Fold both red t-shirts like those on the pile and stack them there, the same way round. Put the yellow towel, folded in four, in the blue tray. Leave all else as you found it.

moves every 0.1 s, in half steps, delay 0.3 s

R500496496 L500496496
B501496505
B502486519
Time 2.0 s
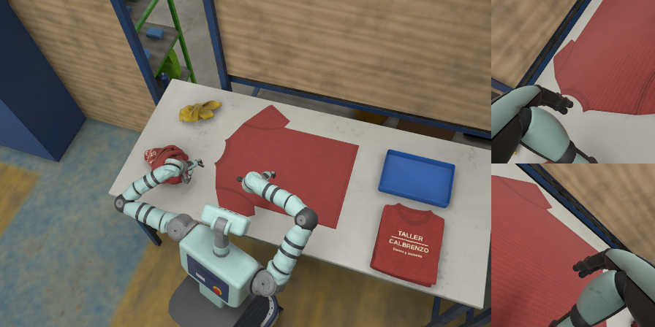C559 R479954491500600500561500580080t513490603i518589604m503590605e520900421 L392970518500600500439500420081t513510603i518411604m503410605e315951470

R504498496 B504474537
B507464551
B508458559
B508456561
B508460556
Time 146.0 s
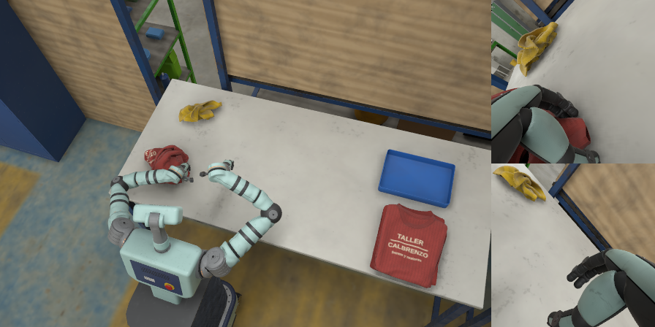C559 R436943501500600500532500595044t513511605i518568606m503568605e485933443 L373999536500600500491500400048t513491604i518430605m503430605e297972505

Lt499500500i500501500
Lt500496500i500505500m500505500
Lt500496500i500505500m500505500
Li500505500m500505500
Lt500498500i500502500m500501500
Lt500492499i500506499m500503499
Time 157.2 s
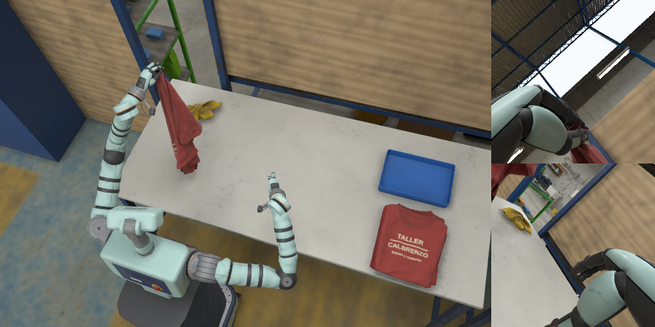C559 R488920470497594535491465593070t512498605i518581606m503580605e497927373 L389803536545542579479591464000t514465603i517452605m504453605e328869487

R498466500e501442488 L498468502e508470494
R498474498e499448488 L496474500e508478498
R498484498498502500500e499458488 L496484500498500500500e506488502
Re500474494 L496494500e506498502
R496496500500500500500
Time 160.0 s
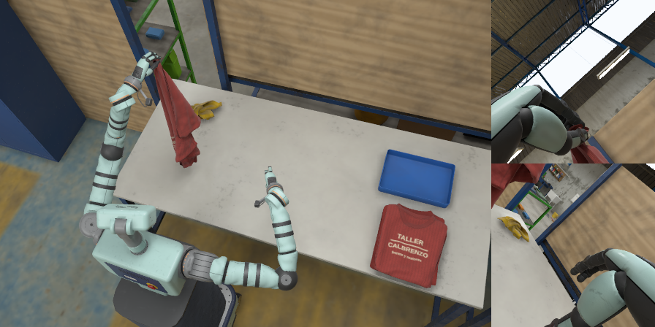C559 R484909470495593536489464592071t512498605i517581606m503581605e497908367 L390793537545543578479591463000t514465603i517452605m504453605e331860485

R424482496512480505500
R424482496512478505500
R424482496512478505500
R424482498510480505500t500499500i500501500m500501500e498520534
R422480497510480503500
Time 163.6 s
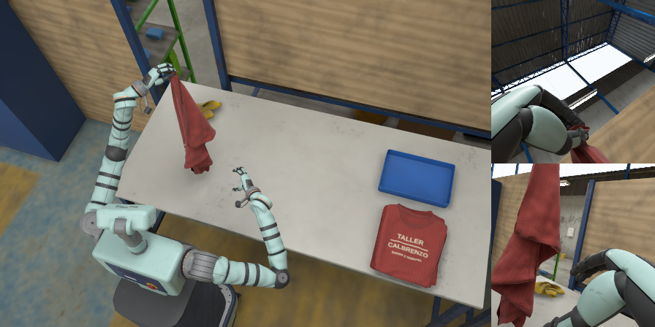C559 R448918478436565541510454588067t513500605i518579606m503580605e490933375 L403801529576540552468592477000t515466603i517452605m504453605e331870489

R508516506493508518500t500502500i500499500m500499500 L509506490500514500500
R510516507493508518500t500500499 L509504490500514500500
R510518507491508518500t500501500 L511504489500514498500
R510518507491508518500t500507501i500495501m500497500 L511506489500514498500
R510516507493508518500t500501500i500500499m499500500 L511506491502514500500
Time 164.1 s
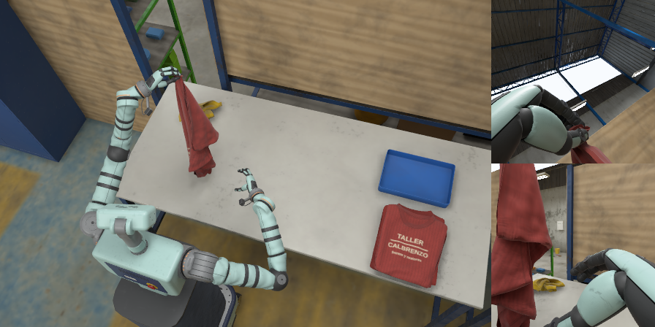C559 R452924480428555541526466591068t513499605i518580606m503580605e488936374 L408804526583539540465592482000t515466603i517452605m504453605e333872490

R510516507493508518500t500498500i500502500 L509504490502514500500
R508518506491508518500t500497499i500502499m500501500e490518501 L509504488500514498500
R508518506491510518500 L509506488500514498500
R510516507491510518500 L511506491502514500500
R510516505491508518500 L511504491502514500500
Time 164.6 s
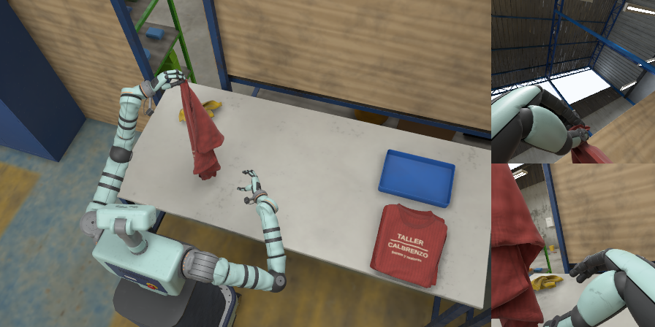C559 R455929483422546543536478590065t512501605i518578605m503579605e486939373 L412806524587538530464592487000t515466603i517452605m504453605e335874490

R508516504493508520500 L509506488500514498500
R508516506493508518500 L509506488500512498500
R506512504493506514500 L506504492500510500500
R504508502495504510500 L502500494500508500500
hold
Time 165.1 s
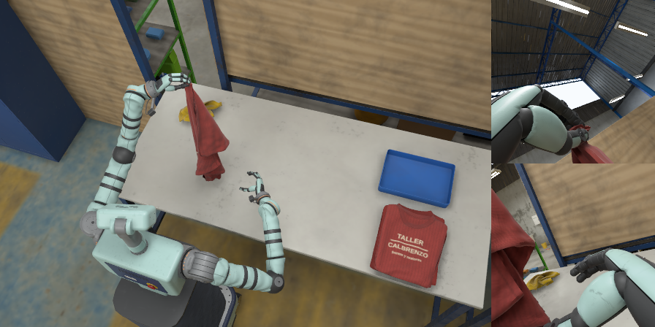C559 R458934485418535546546493588067t513500604i518579605m504579605e484942373 L416808521591537518463593493000t515466603i517452605m504453605e338875489

L496498496
hold
hold
hold
L496496498
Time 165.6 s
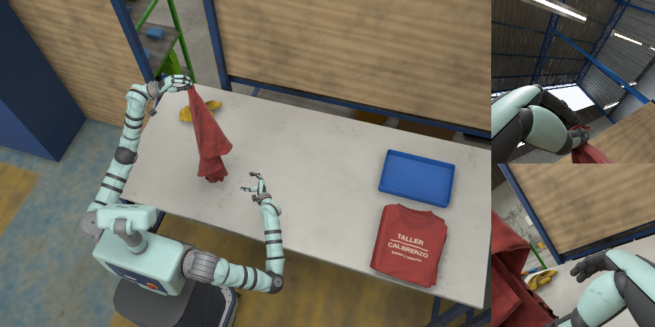C559 R459937486417531547549500587067t513500604i518579605m504579605e483943373 L417809520592537513463593495000t515466603i517452605m504454605e339875488

hold
hold
hold
hold
hold
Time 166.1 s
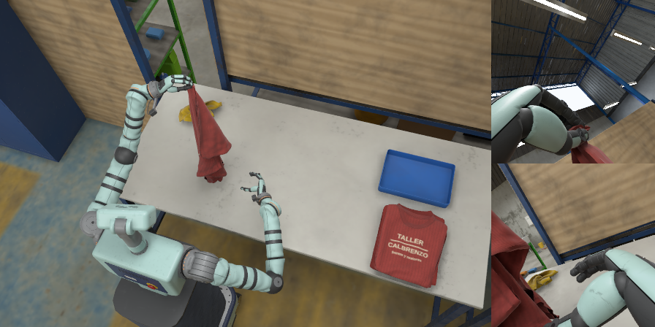C559 R459936486417531547549500587067t513500604i518579605m504579605e483943373 L418809520592537513463593495000t515466603i517452605m504454605e339875488

hold
hold
hold
hold
hold
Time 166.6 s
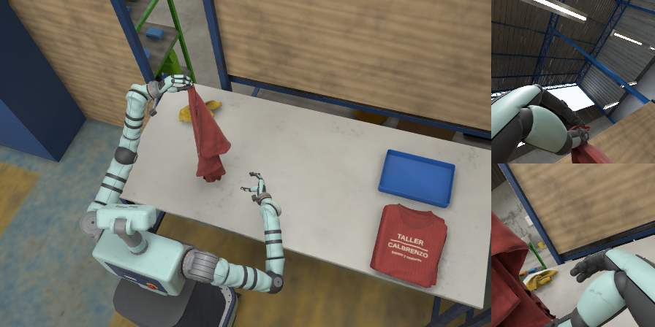C559 R459936486417531547549500587067t513500604i518579605m504579605e483943373 L417809520592537513463593495000t515466603i517452605m504454605e339875488

hold
hold
hold
hold
hold
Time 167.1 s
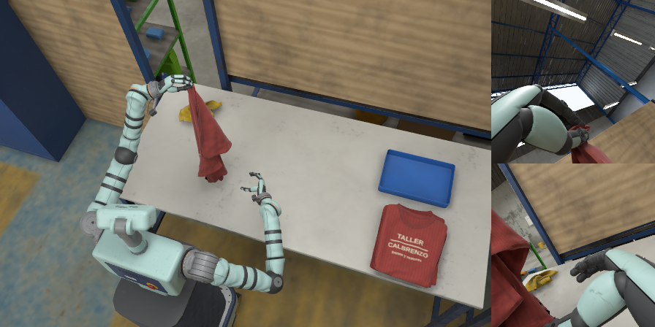C559 R459936486417531547549500587067t513500604i518579605m504579605e483943373 L417809520592537513463593495000t515466603i517452605m504454605e339875488

hold
hold
hold
hold
hold
hold
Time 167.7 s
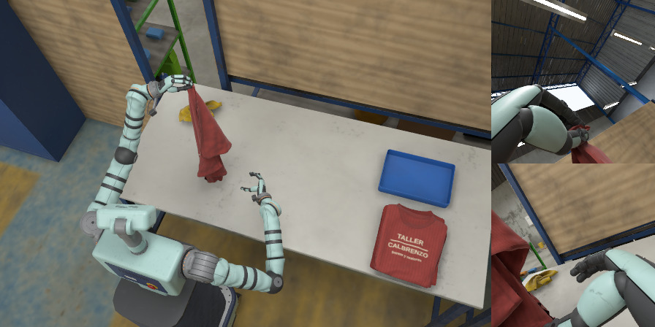C559 R459936486417531547549500587067t513500604i518579605m504579605e483943373 L417809520592537513463593495000t515466603i517452605m504454605e339875488

hold
hold
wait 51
R497498512500496500500t500503500i500498500m500499500
R496500526500488502500t500508501i500495501m500498500
R494500538500482504500t500501500i500499500m500499500
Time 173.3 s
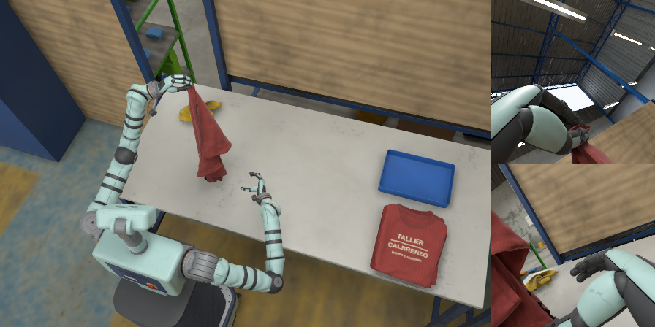C559 R459936486417531547549500587067t513500604i518579605m504579605e483943373 L417809520592537513463593495000t515466603i517452605m504454604e339875488

R491500546502478504500t500505500i500496500m500498500
R485500545502476504500t500500499i500499500m500498500
R479500543502476504500t500504500i500495500m500495500
R474500539502476504500m500495500
R468502536502476504500t500504500i500496500m500495500
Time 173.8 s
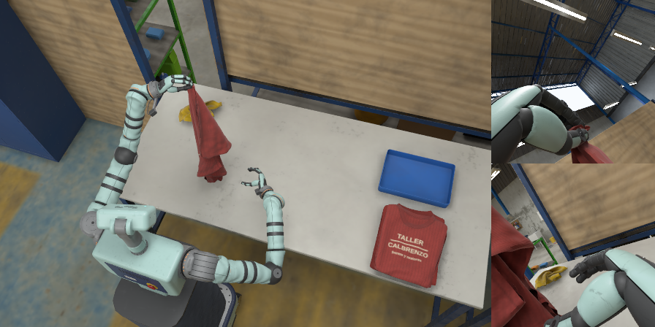C559 R459937493411528536538500593061t513503605i518576605m504578605e482944385 L418809520592537513463593495000t515466603i517452605m504454604e339875488

R462502534502476502500t500501500i500499500m500499500
R456502531502478502500t500506500i500497500m500499500
R452500531500478504500t500501500i500498500m500498500
R450502529500478502500t500502500m500499500
R457502523500484502500t500507500i500495500m500496500
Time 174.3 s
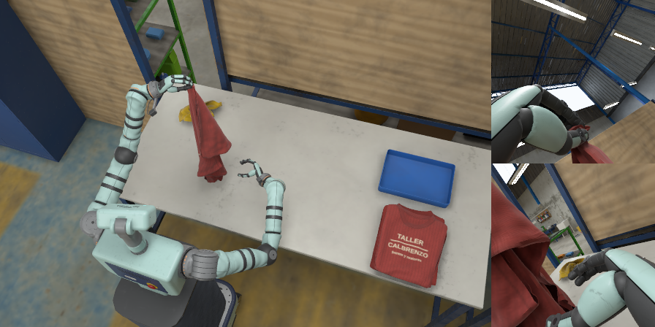C559 R450939505403523512512500599051t513508605i517571605m504572605e476943407 L417809520592537513463593495000t515466603i517452605m504454604e339875488

R467500514500490502500t500499500i500499500m500499500
R482496505t500506500i500496500m500497500
R494496498500498498500t500498500i500501500
hold
hold
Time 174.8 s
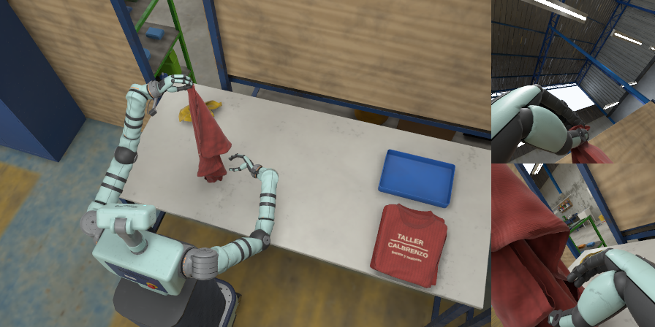C559 R440940511402520497497500600042t513513605i517567605m504570605e471942417 L417809520592537513463593495000t515466603i517452605m504454604e339875488

hold
hold
hold
hold
hold
hold
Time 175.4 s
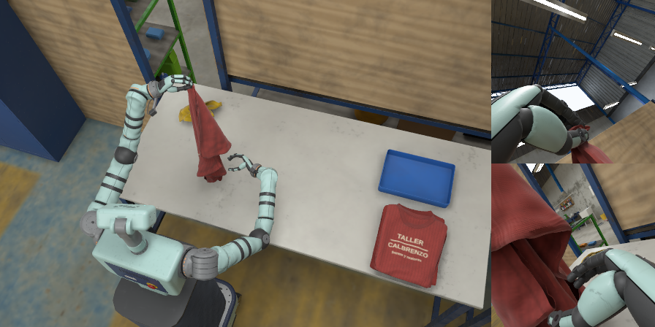C559 R439940511402521496496500600043t513512605i517567605m504568605e471941418 L417809520592537513463593495000t515466603i517452605m504454604e339875488

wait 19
R490498497
R482498497500498500500
R476498495500496500500
R470498492500494500500
R468500492500494500500
R470500492500494500500
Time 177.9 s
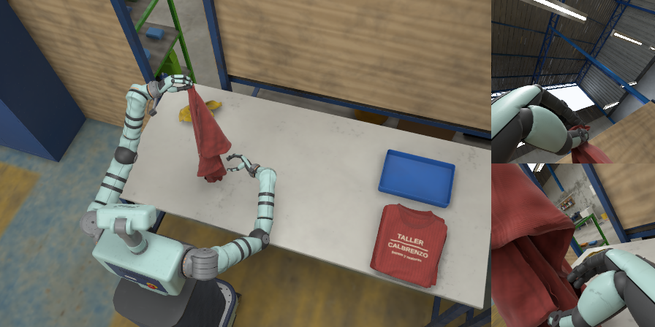C559 R437940511402521495495500600043t513512605i517567605m504568605e470942418 L417809520592537513463593495000t515466603i517452605m504454604e339875488

R470500492500494500500
R470500494500494500500
R468498494
R468498494502496500500
R476498495502496500500
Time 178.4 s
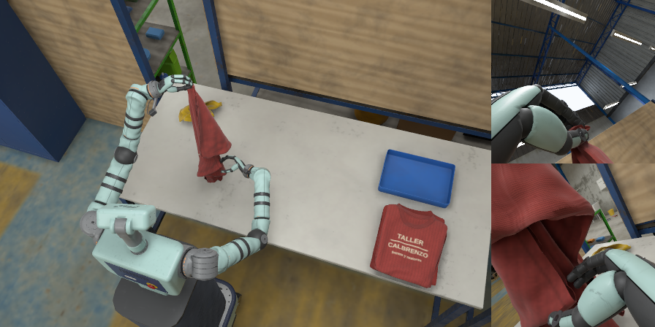C559 R430941509403521490489500599043t513512605i517567605m504568605e469943418 L417809520592537513463593495000t515466603i517452605m504454604e339875488

R484498495500496500500
hold
R496496498
hold
hold
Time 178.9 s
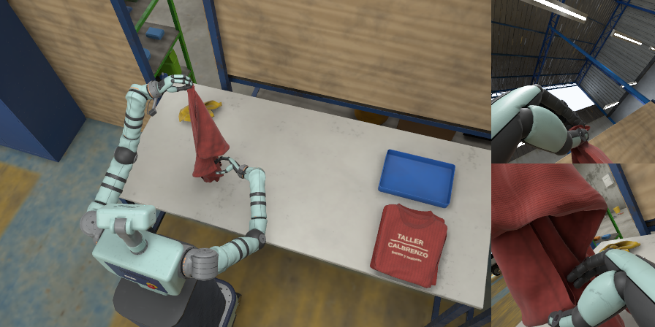C559 R424941508403521486486500599043t513512605i517567605m504568605e467945419 L417809520592537513463593495000t515466603i517452605m504454604e339875488

hold
hold
Rt500506500i500494500m500494500
Rt500511500i500489500m500489500
Rt500512500i500488500m500488500
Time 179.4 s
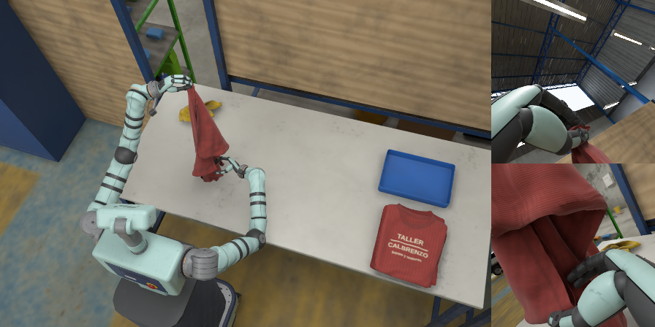C559 R424941508403521486486500599043t513512605i517567605m504568605e467945419 L417809520592537513463593495000t515466603i517452605m504454604e339875488

Rt500503499i500498499m500499499
Rt501508498i500495499m500497499
Rt500502500i500498500m500497500
Rt500505500i500495500m500496500
Rt500508498i500493498m500496499
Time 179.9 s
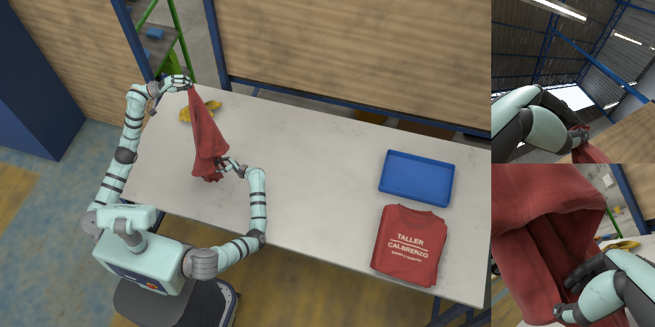C559 R424941508403521486486500599024t513522604i517558605m504559605e467945419 L417809520592537513463593495000t515466603i517452605m504454604e339875488

Rt500499500i500499500m499500500
Rt500504499i500497500m500498500
Rt500497502i500502502m500500501
Rt500501501i500497500m500496500
Rt500501501i500496500m500496500
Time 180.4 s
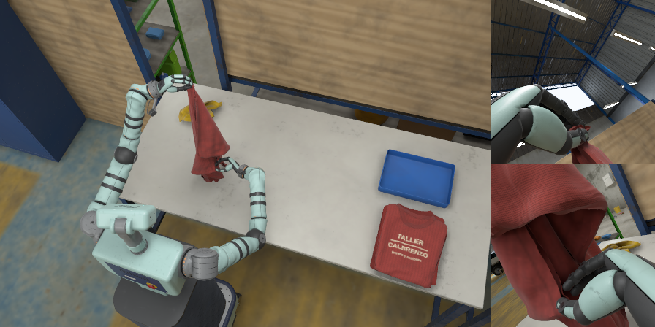C559 R424941508403521486486500599014t513527603i517552605m503555605e467945419 L417809520592537513463593495000t515466603i517452605m504454604e339875488

Rt500504500i500494500m500495500
Rt500505500m500496500
Ri500495500m500495500
Rt500504500i500494500m500495500
Rt500504500i500494499m500495500
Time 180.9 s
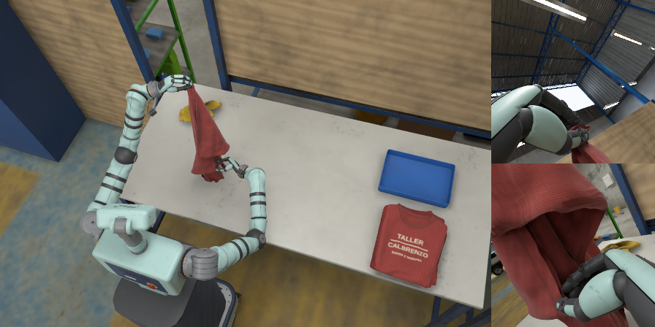C559 R424941508403521486486500599007t513529604i517548605m503550605e467945419 L417809520592537513463593495000t515466603i517452605m504454604e339875488

Rt500505500i500494499m500495500
Rt500506500i500494498m500495500
Rt500507499m500495500
Rt500507499m500495500
Rt501509497i499495499m500498499
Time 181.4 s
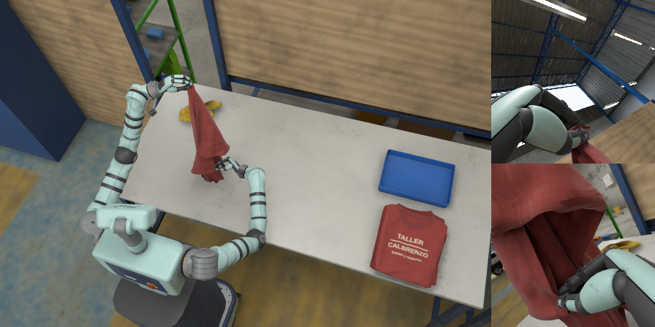C559 R424941508403521486486500599000t513534605i518542605m503542605e467945419 L417809520592537513463593495000t515466603i517452605m504454604e339875488

Rt502516494i499491496m501497497
Rt502520492i498487494m501495496
hold
hold
hold
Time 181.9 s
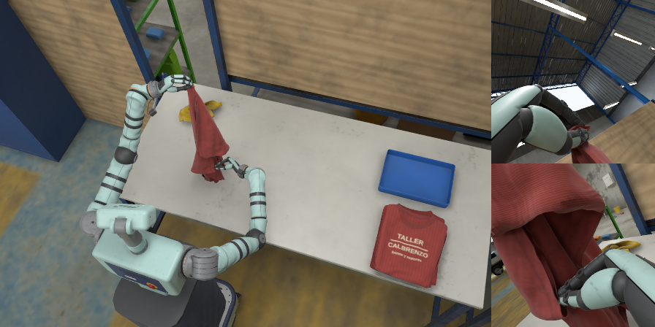C559 R424941508403521486486500599000t512536605i519540605m504540605e467945419 L417809520592537513463593495000t515466603i517452605m504454604e339875488

hold
R508494492500504498500
R521492487500510496500
R531490484500514496500
R539486480500516496500
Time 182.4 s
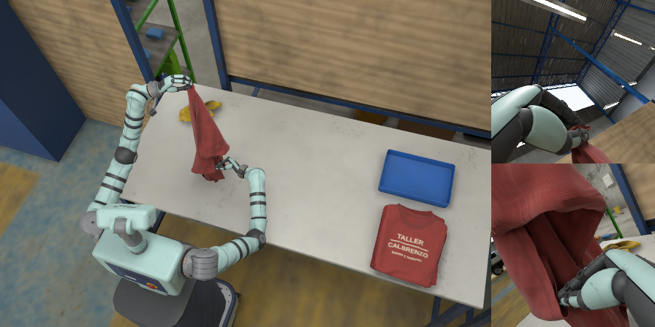C559 R424941508403521487487500599000t511536605i518538604m504540605e467945418 L417809520592537513463593495000t515466603i517452605m504454604e339875488

R541482480500516496500
R539482482500516494500
R539480484500514494500t502501499i500503501m499502500
R539476484500510494500
R537474486498510494500t502502499m500501500
